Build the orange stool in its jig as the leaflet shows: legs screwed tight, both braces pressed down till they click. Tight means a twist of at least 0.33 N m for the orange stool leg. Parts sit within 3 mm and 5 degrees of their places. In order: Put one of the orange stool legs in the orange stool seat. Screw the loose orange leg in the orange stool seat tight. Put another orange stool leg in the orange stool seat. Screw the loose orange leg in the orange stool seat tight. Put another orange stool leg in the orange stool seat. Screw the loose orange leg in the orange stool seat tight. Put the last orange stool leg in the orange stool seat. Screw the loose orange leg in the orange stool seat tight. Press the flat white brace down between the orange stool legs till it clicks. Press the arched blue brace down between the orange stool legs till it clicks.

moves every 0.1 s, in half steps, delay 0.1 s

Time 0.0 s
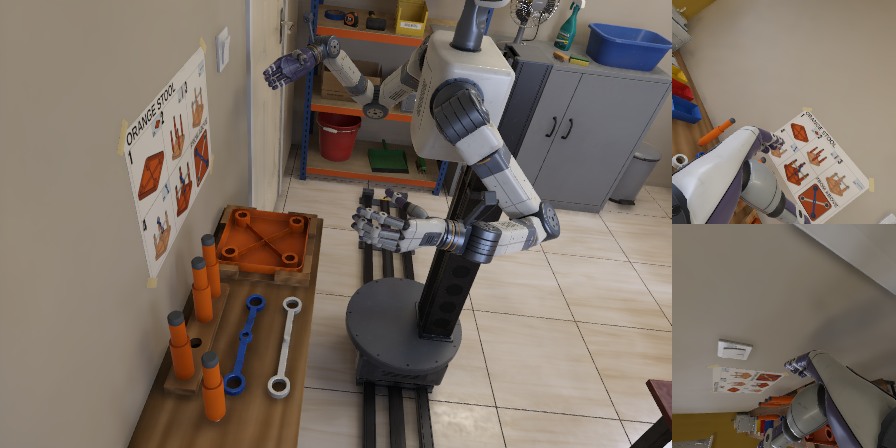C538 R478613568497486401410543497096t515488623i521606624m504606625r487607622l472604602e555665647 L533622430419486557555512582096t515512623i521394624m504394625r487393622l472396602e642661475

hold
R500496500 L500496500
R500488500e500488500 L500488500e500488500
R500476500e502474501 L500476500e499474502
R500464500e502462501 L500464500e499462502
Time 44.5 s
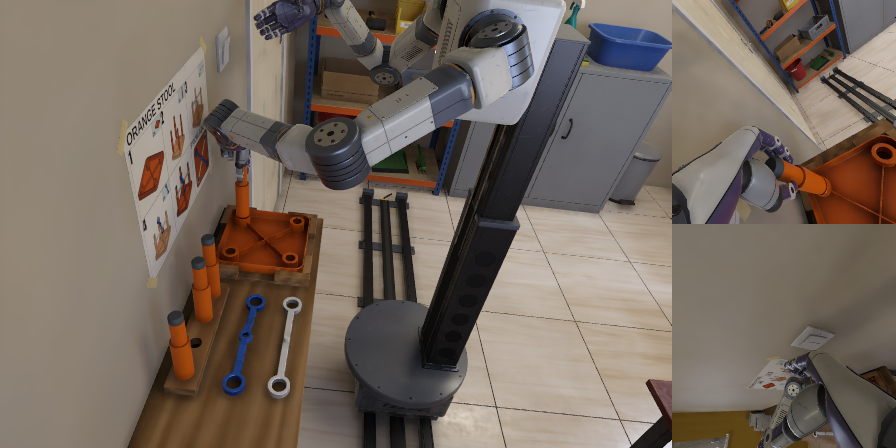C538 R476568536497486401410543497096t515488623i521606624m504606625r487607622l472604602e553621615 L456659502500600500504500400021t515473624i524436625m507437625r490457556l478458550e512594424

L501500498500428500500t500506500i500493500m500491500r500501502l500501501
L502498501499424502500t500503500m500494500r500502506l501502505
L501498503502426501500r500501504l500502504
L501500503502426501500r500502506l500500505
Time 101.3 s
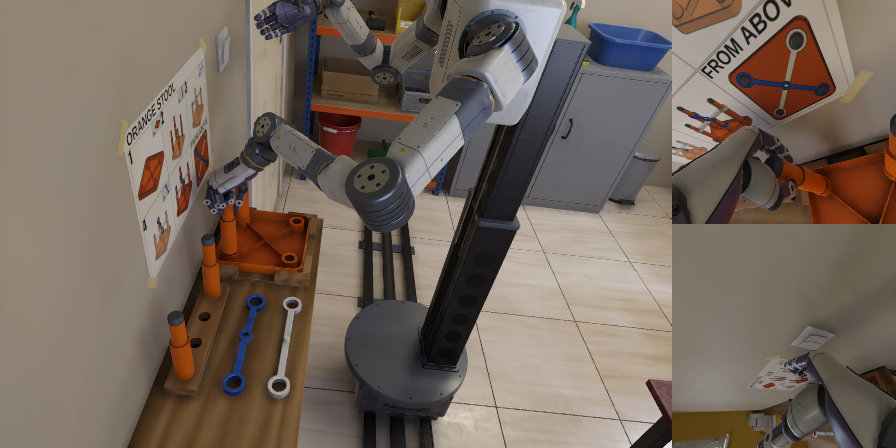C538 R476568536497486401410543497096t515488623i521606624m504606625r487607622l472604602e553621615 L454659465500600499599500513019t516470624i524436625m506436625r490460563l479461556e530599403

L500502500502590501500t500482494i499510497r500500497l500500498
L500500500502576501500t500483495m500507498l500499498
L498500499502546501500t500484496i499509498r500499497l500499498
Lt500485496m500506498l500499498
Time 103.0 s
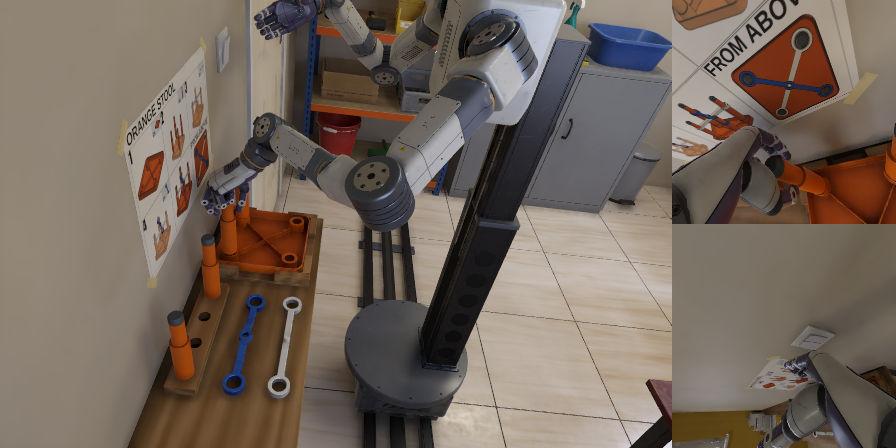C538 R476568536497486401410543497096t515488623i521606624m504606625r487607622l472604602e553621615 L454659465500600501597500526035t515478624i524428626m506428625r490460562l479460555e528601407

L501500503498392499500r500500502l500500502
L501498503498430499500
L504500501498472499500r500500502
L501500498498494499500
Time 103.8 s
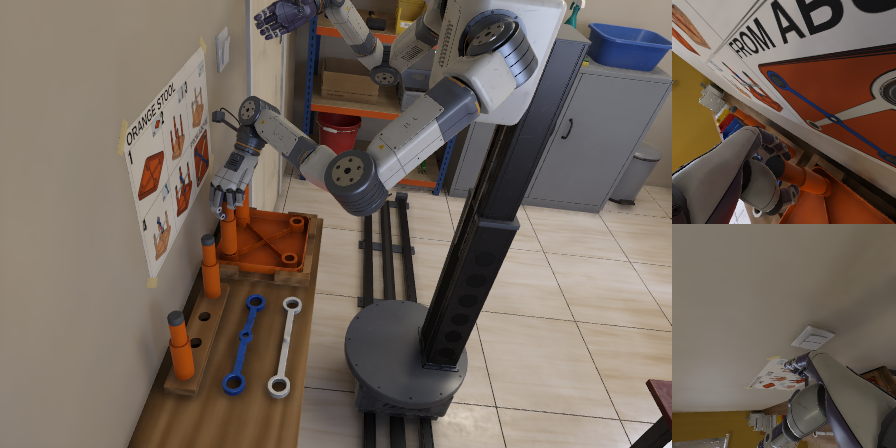C538 R476568536497486401410543497096t515488623i521606624m504606625r487607622l472604602e553621615 L454659465500600500546500589034t515478624i523429626m506429625r491460566l479461559e521609425

Li500506500m500505500
L501500498500502500500t500496500i500505500m500505500
L501500498500504500500t500496500i500501500m500504500
L500500500t500501500i500502499m500501500
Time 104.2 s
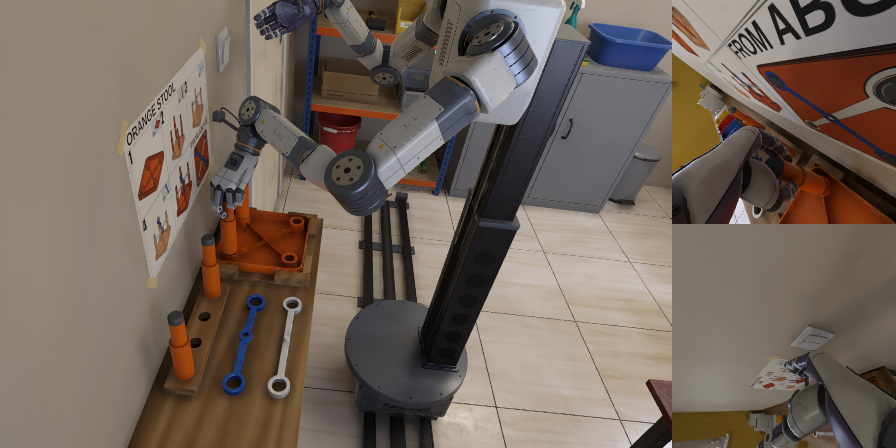C538 R476568536497486401410543497096t515488623i521606624m504606625r487607622l472604602e553621615 L454659465500600500547500588023t515473624i524435626m506435625r491460566l479461559e522609425

L500500500500526500500t501490497i499507498m500504498r499500499l500500499
L498502499500570500500t501483495i499511497m500508497r500500497l500500497e519476437
L500502500500602500500t501484495i499509497m500507497r500500497l501500497
L501500498500614500500t501484495i499509497r500500497
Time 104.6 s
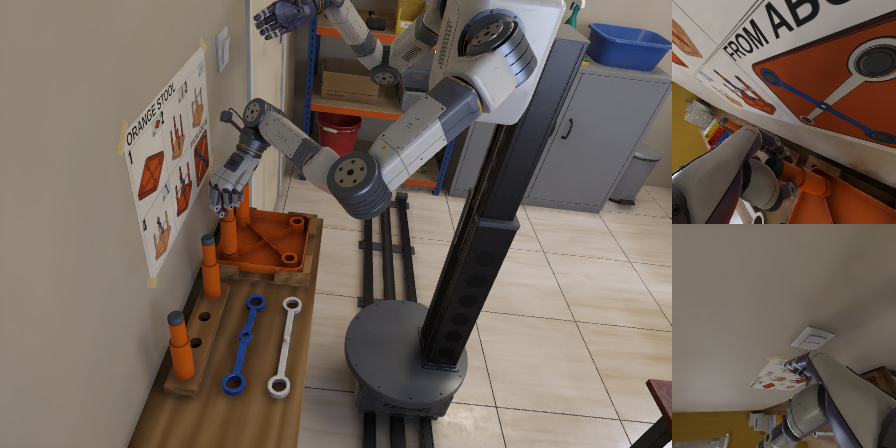C538 R476568536497486401410543497096t515488623i521606624m504606625r487607622l472604602e553621615 L454659465500600500559500581020t516472624i524436625m506436625r490460565l479461559e523607419

L500500500501618498500t501483495m499507497r500500497l501499498e538448412
L500500500501618498500t500482494i498510497r500500497l500500498
L500502500502610501500t500481494i498511497m500508497r500500497l500500498e521440439
L500502500502596501500r500500497l500500498
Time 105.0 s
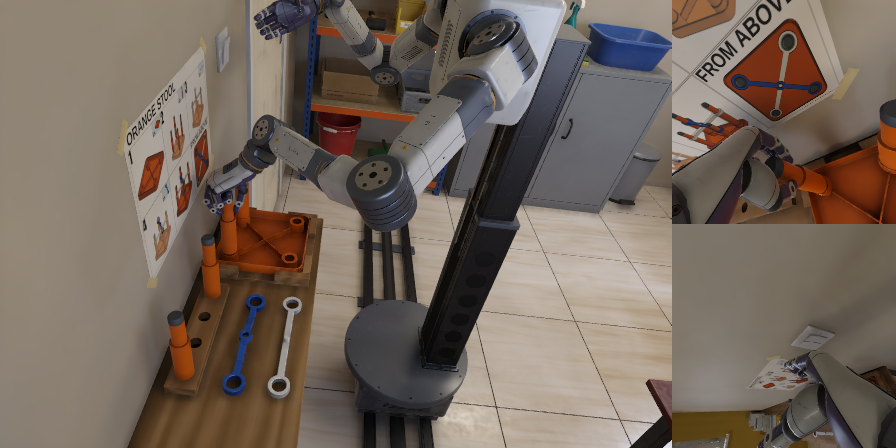C538 R476568536497486401410543497096t515488623i521606624m504606625r487607622l472604602e553621615 L454659465501600499600499503019t516471624i524437625m506437625r490460561l479460555e530597402

L500502500503584499500t501482495m500507497l500499498e493446477
L500500500503560499500
L498500499502528501500t501484495i499509497r500499498l500499498
Lm500506498
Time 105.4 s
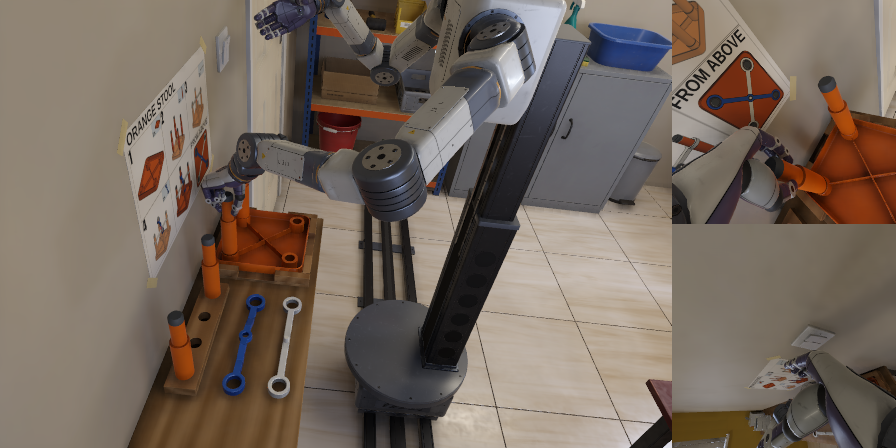C538 R476568536497486401410543497096t515488623i521606624m504606625r487607622l472604602e554621615 L454659465500600499586499449019t516471624i524437625m506437625r490460558l479460553e530587396

Lt500485496l500499499
Lt500486496i498508498m500505498r499498499
Lt500490498i499506499m500504499r499499500
L500500500500498500500t500497500i500502500m500501500r500500501
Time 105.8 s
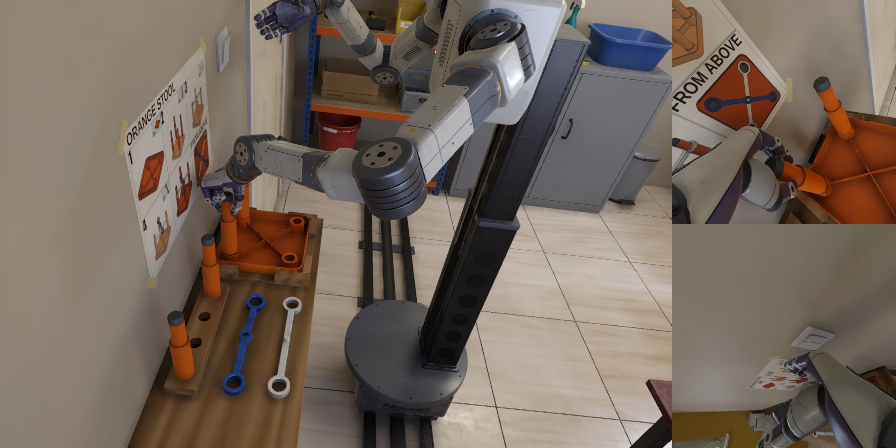C538 R476568536497486401410543497096t515488623i521606624m504606625r487607622l472604602e554621615 L454659465500600499583500444019t516471624i524437625m506437625r490458556l478458551e530586396

L500500500500488500500t500501500i500499500m500499500r501501500l500501500
L500502500501458498500t500503500i500497500m500497500
L502502501501428498500t500505499i500493499m500494499r500501500
L500500500500406500500t500506500i500492500m500493500r500502503l500500502
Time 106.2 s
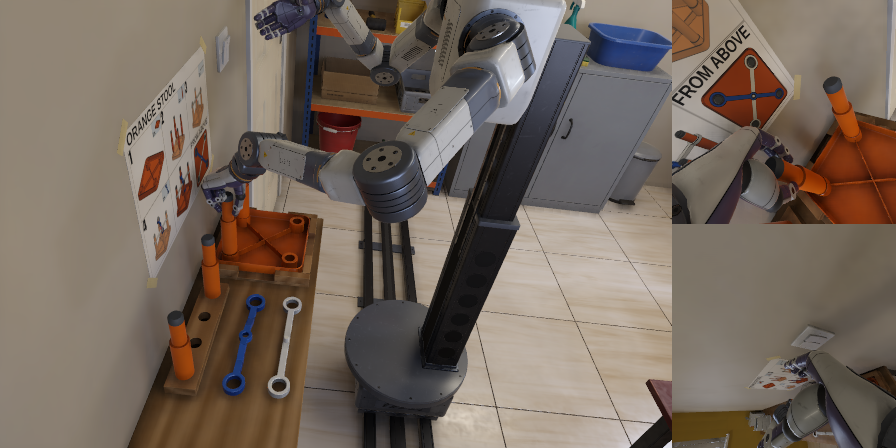C538 R476568536497486401410543497096t515488623i521606624m504606625r487607622l472604602e554621615 L454659465501600500589499455023t515474624i524435626m506435625r491459557l478459551e531588396

L498498499499392502500t500503500i500495500m500495500r499501506l501501505
L499498502499386502500
L499500502497384501500i499500500l500501502
L499500502497384501500r500500502l500500502
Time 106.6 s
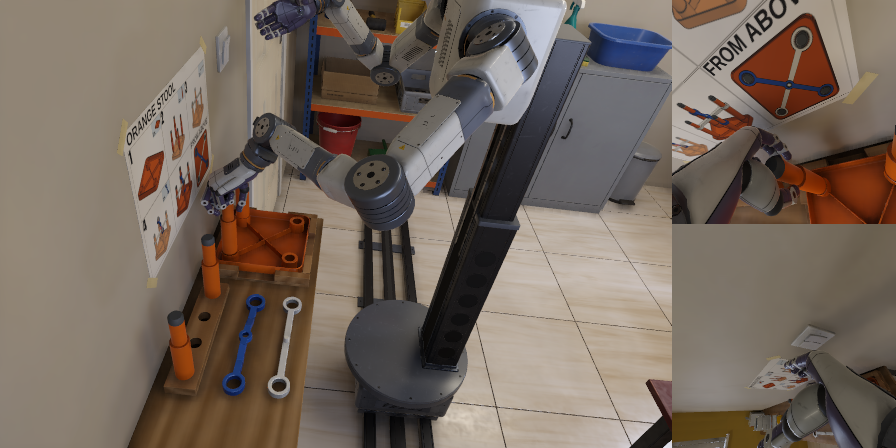C538 R476568536497486401410543497096t515488623i521606624m504606625r487607622l472604602e553621615 L454659465500600501594500535034t515478624i524428626m506429625r490460562l479460556e529599405

L499500502498382499500r500500502e456542603
L501500503498406499500r500500502
L501498503496452499500r500500502l500500502
hold
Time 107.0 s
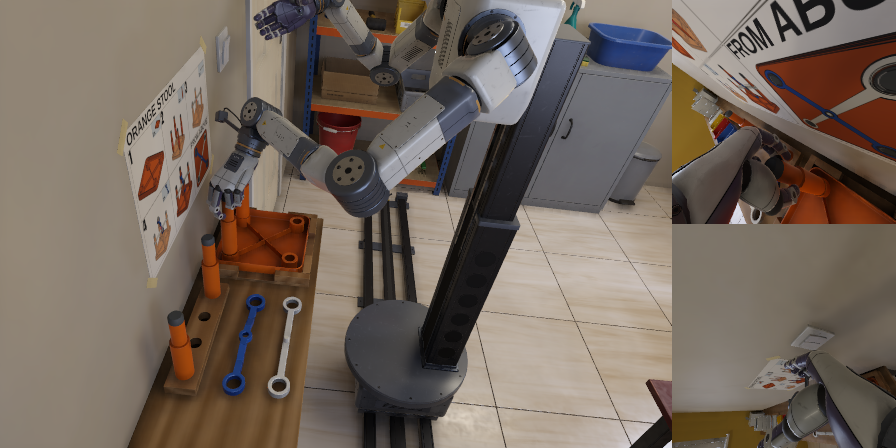C538 R476568536497486401410543497096t515488623i521606624m504606625r487607622l472604602e553621615 L454659465499600501551500586034t515478624i523428626m506429625r490461564l478460557e522608423

Lr500499501
Lr500499501l501500501
Lt500495500i500505500m500505500
L500502500501502498500
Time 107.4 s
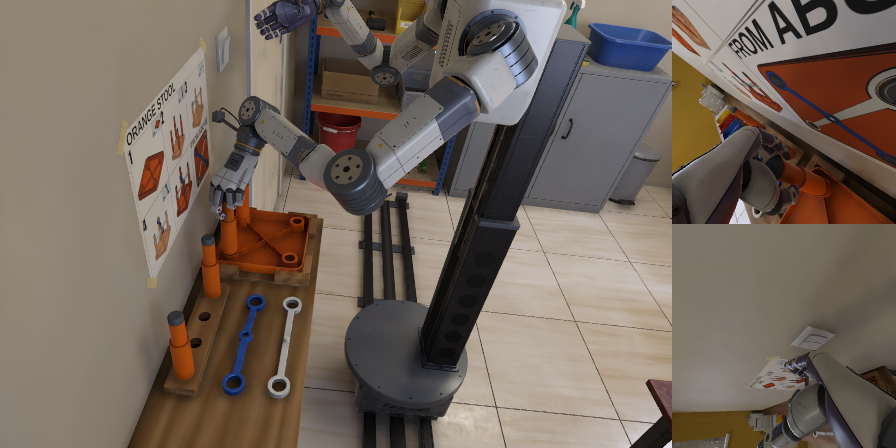C538 R476568536497486401410543497096t515488623i521606624m504606625r487607622l472604602e553621615 L454659465499600499546501589034t515478624i523428626m506429625r490460566l478460559e521608425

Li500506500
L500500500500502500500t499496500i500506500m500505500
Lt499496500
L501500498500502500500t499500500i500501500m500499500
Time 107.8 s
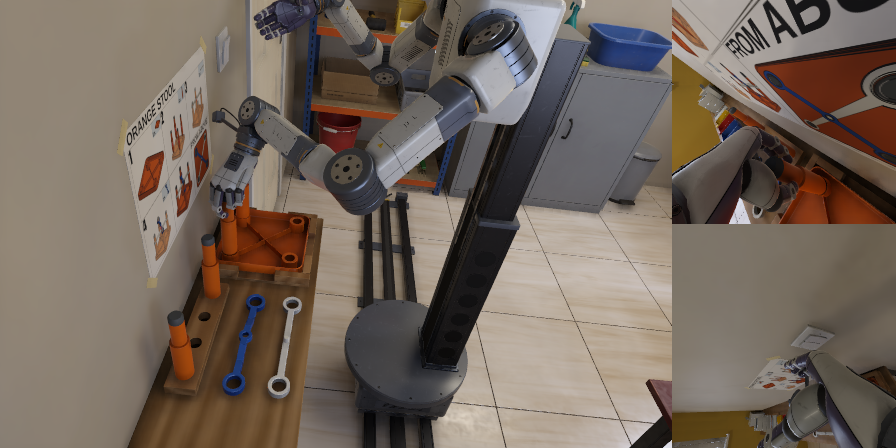C538 R476568536497486401410543497096t515488623i521606624m504606625r487607622l472604602e553621615 L454659465500600500547500588023t515473624i524435626m506435625r490460566l479460559e521608425

L500500500500510500500t501489497i499506498m500504498r500500499l500500499
L500502500500548500500t502478493i499511496m499509496r500500497l500500497
L500502500500590500500t502476492i498512496m499510496e528470419
L501500498500612500500i498512496m500510496r500500497
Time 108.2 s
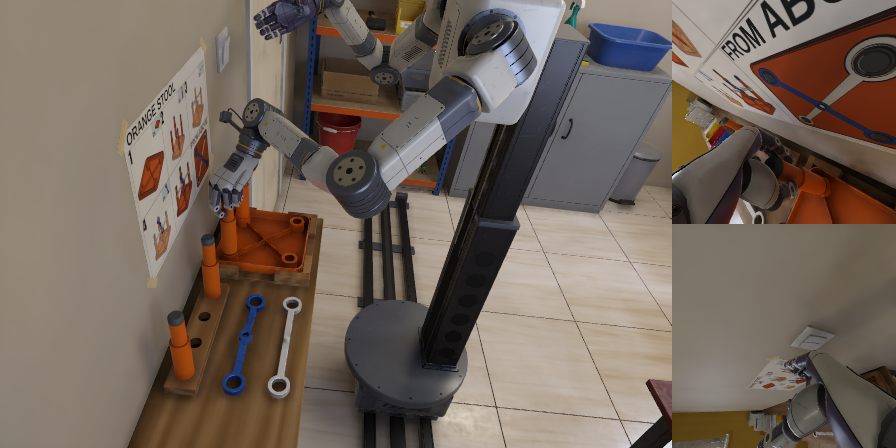C538 R476568536497486401410543497096t515488623i521606624m504606625r487607622l472604602e553621615 L454659465500600499565501576019t516471624i524437625m506436624r490460564l479460558e522608421

L501500498503618499500t502479493m500509497r500500497l501500498
L501502498503618499500t501480493l501499498e539446416
L500502500502614501500t500481494i499511497m500508498r500500497l501499498
L500502500502604501500t500482494i499510497m500507497r500500497l500500498e513438449
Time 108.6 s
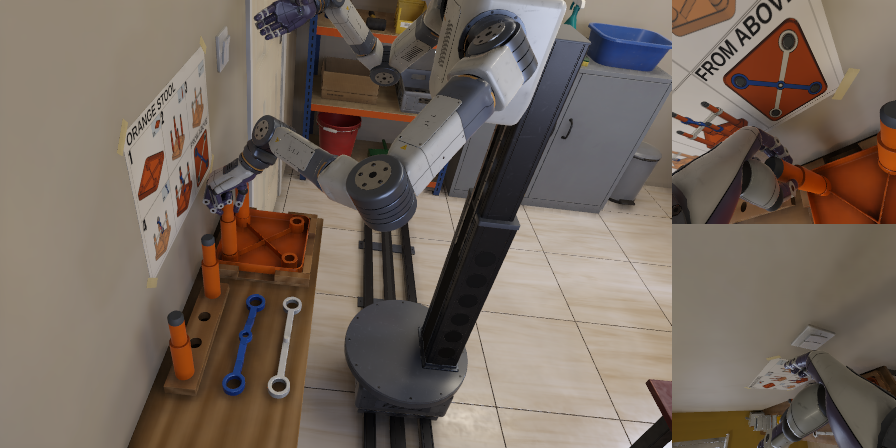C538 R476568536497486401410543497096t515488623i521606624m504606625r487607622l472604602e553621615 L454659465501600499599499514019t517471624i523437625m506437624r490460561l479460555e529598403

L500502500502592501500t500483495m500507498l500500498
L500502500502576501500t500484495i499509497m500506497r500499497l500500498
L498500499502546501500t500485496m500506498l500499498
Lt499486496
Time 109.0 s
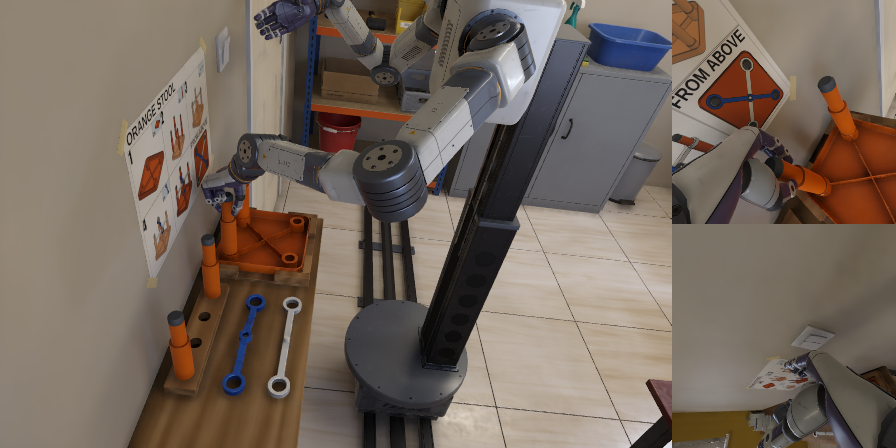C538 R476568536497486401410543497096t515488623i521606624m504606625r487607622l472604602e553621615 L454660465500600499586500450019t516471624i524437625m506436625r490460558l479460553e530588396

Li499508498r499499499
Lm499505498l500499499
Lt500487496i499507498
L500502500500498500500t500494498i499504499m500503499
L500500500500494500500t500501500i500500499m501500500r501500500l500501501
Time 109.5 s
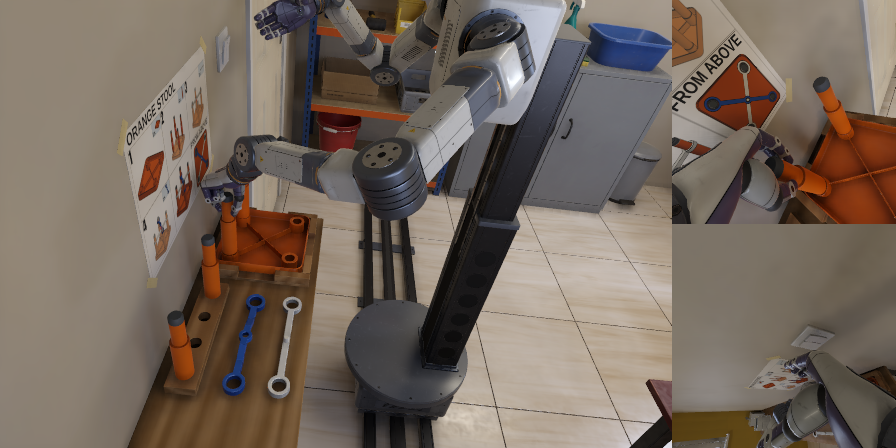C538 R476568536497486401410543497096t515488623i521606624m504606625r487607622l472604602e553621615 L454660465500600500583500444019t516471624i524437625m506436625r490458556l478458551e530587396

L500502500501474498500t500502500i500498500m501497500
L502502501499442497500t500504500i500496500m500495500
L502500501500416500500t500505500i500492500m500493500r500501502l501501502
L500498500499400502500r499501504l501501504
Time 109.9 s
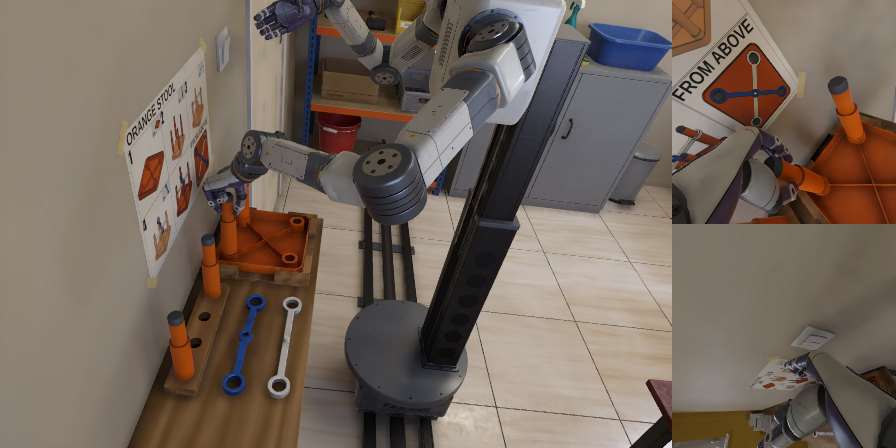C538 R476568536497486401410543497096t515488623i521606624m504606625r487607622l472604602e553621615 L454660465501600500595499468027t516475624i524434625m507432625r491458557l478459552e531589396

L498498499499388502500i500496500l500501503
L497500501497384501500r500501506l501502503
L499500502497384501500l501502503e460550588
L501500503498384499500r500500504
